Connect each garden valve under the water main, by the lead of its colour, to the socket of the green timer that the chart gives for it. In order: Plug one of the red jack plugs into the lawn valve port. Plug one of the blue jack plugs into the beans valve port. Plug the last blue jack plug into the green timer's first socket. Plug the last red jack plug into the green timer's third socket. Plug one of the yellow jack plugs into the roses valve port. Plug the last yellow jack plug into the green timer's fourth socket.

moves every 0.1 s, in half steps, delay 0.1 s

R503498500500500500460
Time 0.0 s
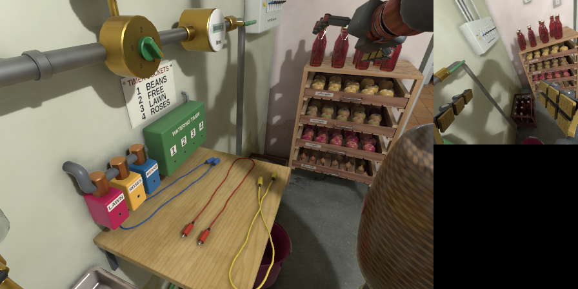C531 R577525409503532595592536485132e642426324

R493504493497500500460
R480514480489500502460
R462528468482500502500
R444540455473498503460
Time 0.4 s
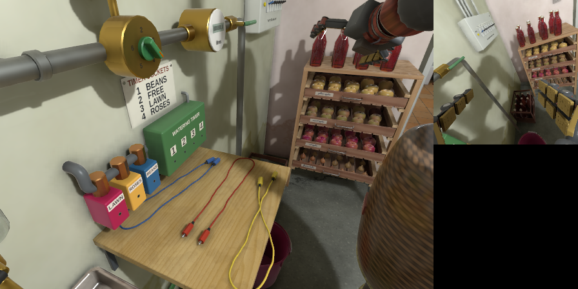C531 R573528405503539592592535483123e639424327

R429552444468498504460
R421558436462498505460
R416562432458498504460
R415562429458498504460
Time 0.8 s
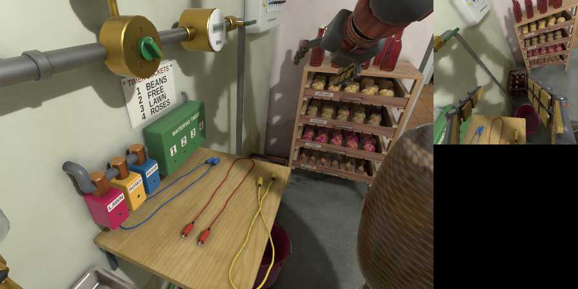C531 R554542390501564577591531473083e625422330

R414562428457498506460
R415560429455498507460
R415560429455496507460
R415560429454496506468e426504511
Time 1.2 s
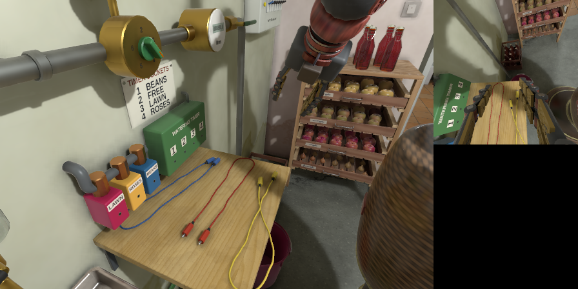C531 R537554377499582557590525465051e609421331

R415560429454498506500e421510510
R415558429455498507500
R415560429455498507500
R415560429455498507500
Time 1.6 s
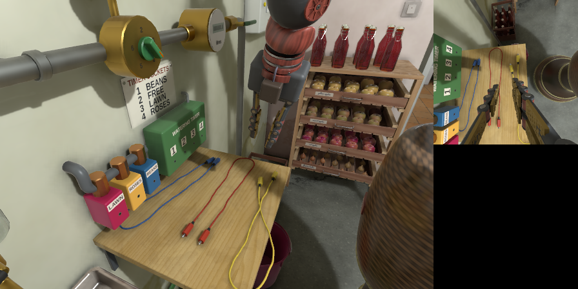C531 R519568361496596528590516459028e591423334

R414558431455498507500
R416558432458498507500
R417558433458498507500
R417558433460498508500
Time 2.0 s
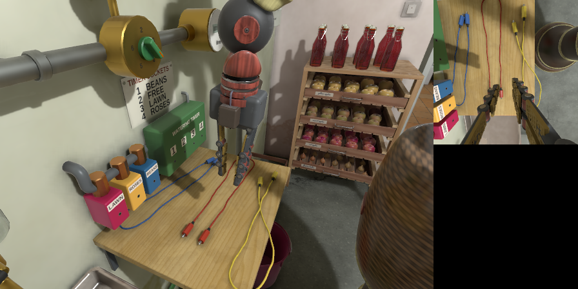C531 R501581346494600498590505456028e571431338

R425560446465498507500
R443560466477498505500
R463552486487500505500
R478540499
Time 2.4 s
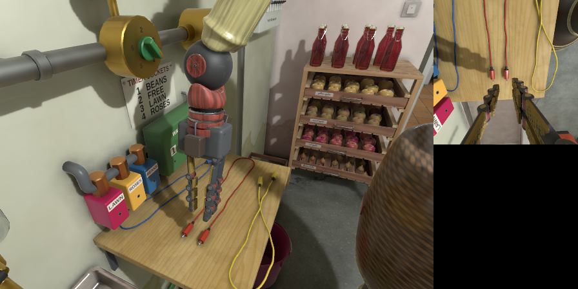C531 R487596337491598480590499456028e556443341

R491524506498500503500
hold
hold
hold
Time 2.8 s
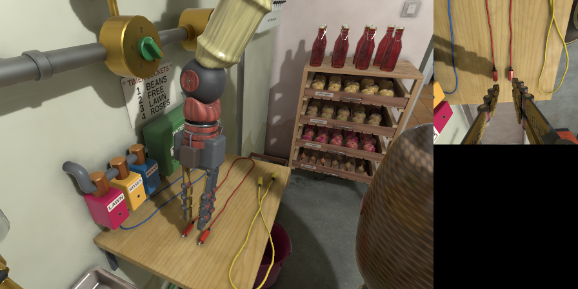C531 R486598338490597480590500457028e554446341

hold
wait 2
R504494501
hold
hold
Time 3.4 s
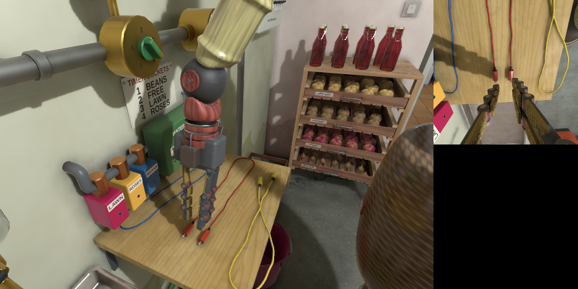C531 R486598338490597480590500457028e554446341

hold
R500498503
R496508509
R489520519
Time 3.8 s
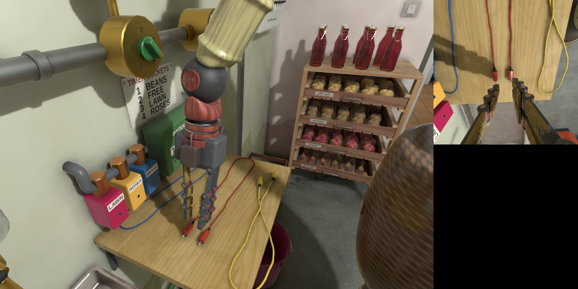C531 R486598338490597480590500457028e554446342

R483532524
R479538526
R486536520
R495530511
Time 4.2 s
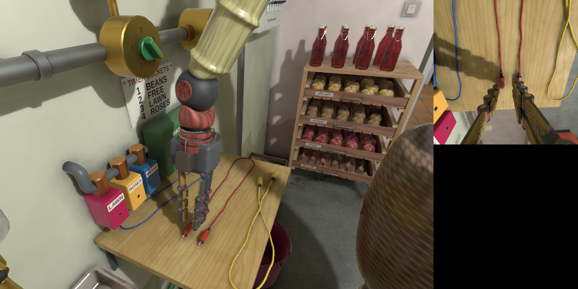C531 R481607343491597480590499457028e548454345

R502524504
R504518501
hold
hold
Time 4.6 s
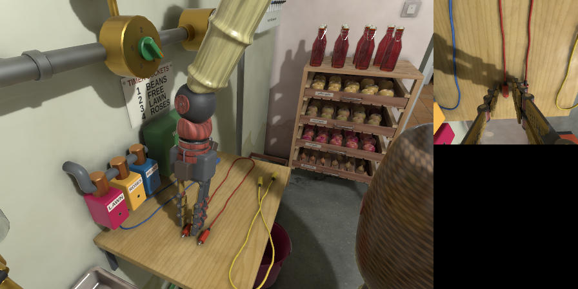C531 R481611344491597480590500456028e546457346

R503500500500500500472
hold
hold
hold
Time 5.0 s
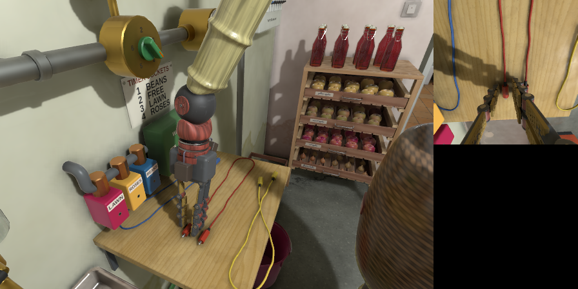C531 R481611344491598480590499456028e546457346

hold
hold
hold
hold
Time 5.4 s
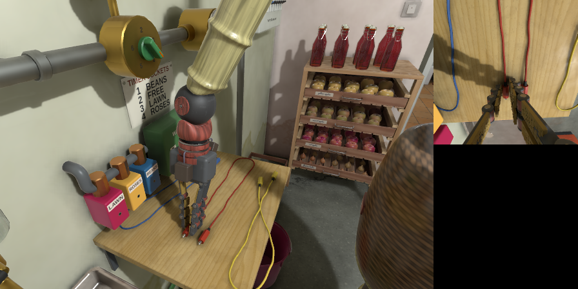C531 R481611344491598480590499456015e546457346

hold
hold
hold
hold
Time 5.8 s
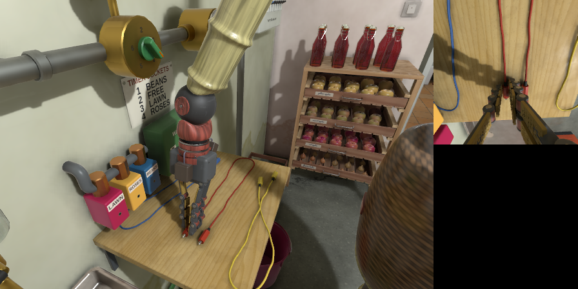C531 R481611344491597480590499456014e546457346

hold
hold
R502476501
R500456500497502500500
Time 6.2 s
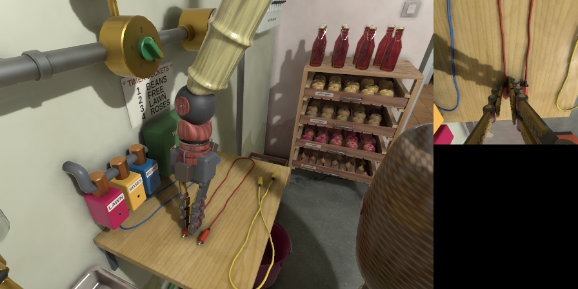C531 R481610344491597480590500456014e546456346

R501446496494512498500
R503454490488524496500
R499458484482536494500
R498464482477544491500
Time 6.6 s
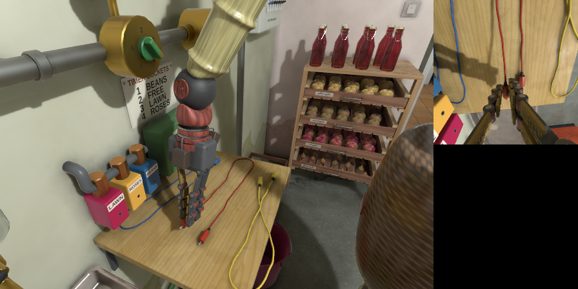C531 R480601342489596475584495446014e550450346

R497464483476548493500
R496466482476548493500
R494468481476548493500
R490472483476548493500
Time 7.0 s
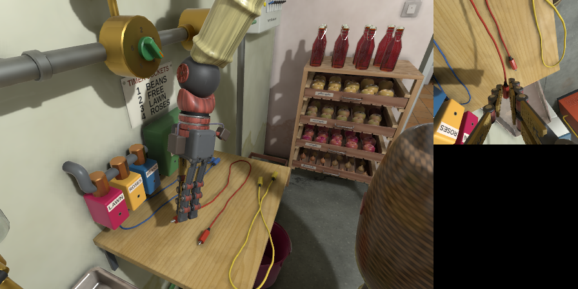C531 R479594338484592464559479422014e553448348

R488480486474548491500
R484486488474550491500
R477492491476550493500
R474496491476548493500
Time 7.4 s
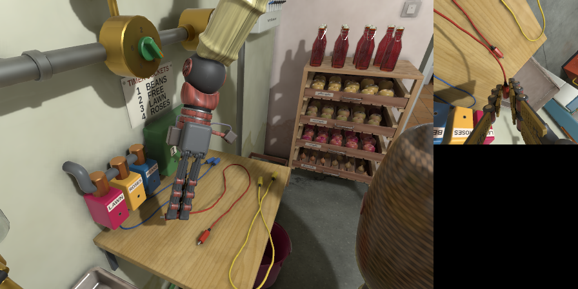C531 R475591335474585455521459411014e554448349

R470502493476548493500
R469506495477548494500
R468506497477548494500
R470506498477546494500
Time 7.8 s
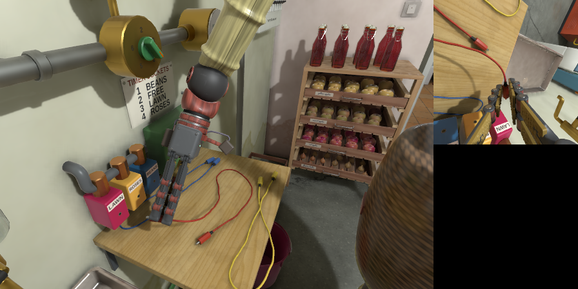C531 R467593333462579452486444418014e552452350

R465506504482536494500
R460508511488526496500
R461504514494514498500
R468502514
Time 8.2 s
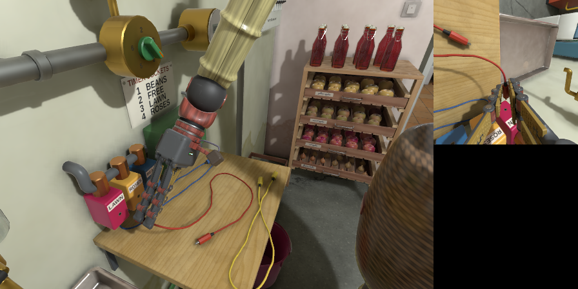C531 R460595334455576453469437429014e548456351

R483498510
hold
hold
hold
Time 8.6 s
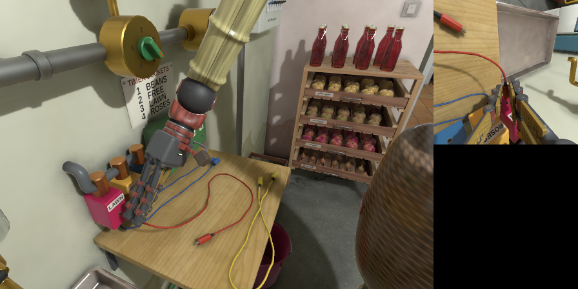C531 R456595336455576453468437429014e547457352

hold
hold
R495496504500502500500
R489494505
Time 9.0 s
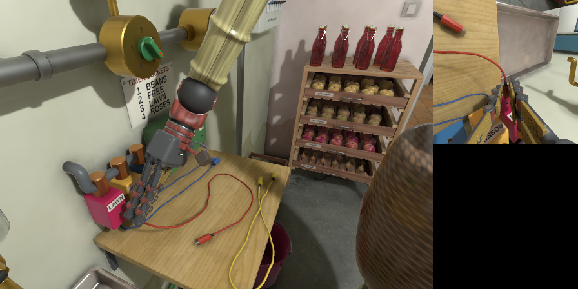C531 R456595336455576453468437429014e546457352

R489494505
R493496503
R498496503
R498494503
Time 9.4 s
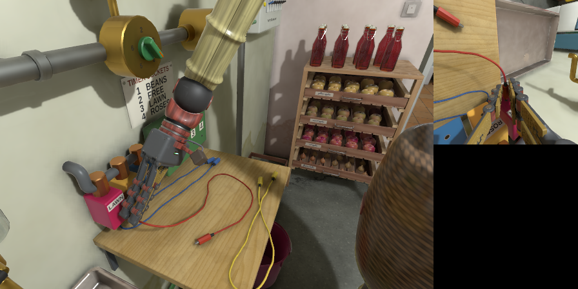C531 R453595337455576454468437429014e545458352

R497494505
R494494505
R495494504500502503500
hold
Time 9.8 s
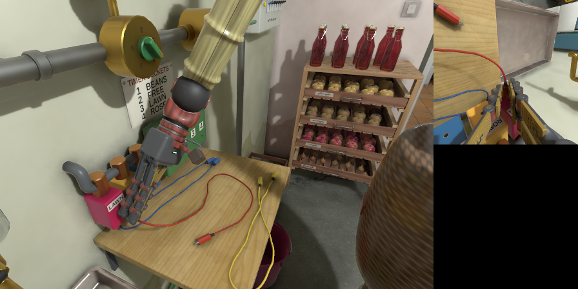C531 R453595337455576453468437429014e545458352

hold
R493492507
R489492509
R485492511502502504500
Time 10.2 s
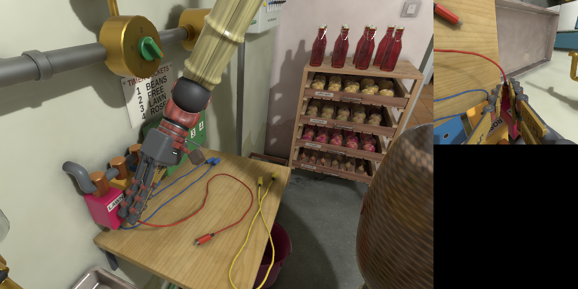C531 R452595337455576453468437429014e544459353

R483490513501504506500
hold
R485488511502504504500
hold
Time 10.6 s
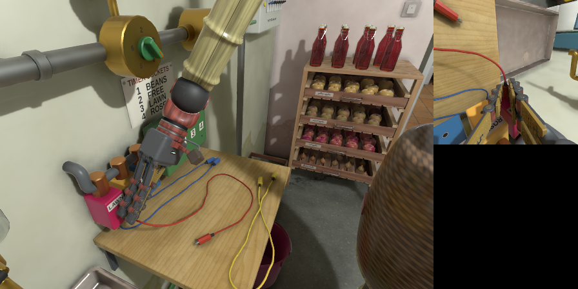C531 R452595338455575453468437430014e544460353

hold
R485490511
R480488510
R479488512503506507500
